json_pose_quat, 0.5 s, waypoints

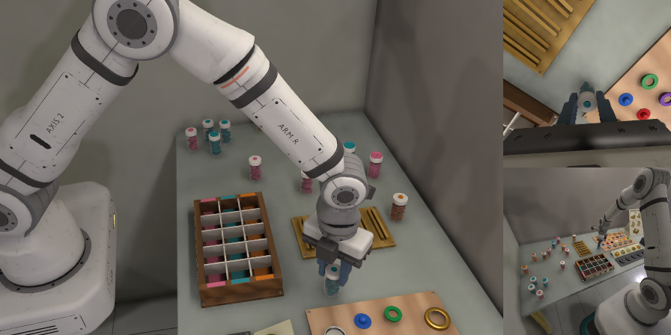R 578 -144 46, 1 0 -100, 65 -76 1, 30. Base. Camera 347 -622 704, 14 78 -61, 97 -22 -5
{"arm": {"position": [0.578, -0.144, 0.046], "rotation": [0.002, 0.938, 0.346, 0.002], "gripper": 0.030}, "base": [0.000, 0.000, 0.000]}

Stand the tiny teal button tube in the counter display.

{"arm": {"position": [0.550, -0.098, 0.109], "rotation": [0.003, 0.938, 0.345, 0.003], "gripper": 0.025}}
